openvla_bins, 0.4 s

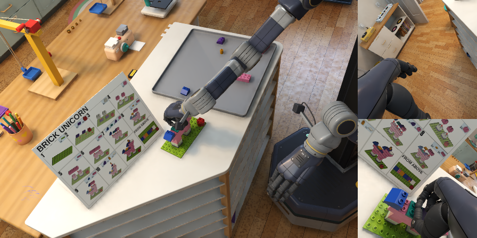R -10 31 1324, 8 60 80, -83 -40 39, 0, tips 17 40 104, 20 51 106, 7 44 68, -10 40 59, -21 40 54. L 303 170 977, 14 61 78, 86 -46 22, 96, tips 15 12 123, 21 -106 124, 4 -106 125, -13 -107 122, -28 -104 102. Base. Camera 1139, -14 -62 -78

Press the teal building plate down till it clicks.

125 115 113 128 128 128 0 128 128 128 128 128 128 128 128 125 128 129 127 128 128 127 128 128 128 128 128 128 255 128 128 128 128 128 128 128 128 128 128 128 128 128 128 128 128 128 128
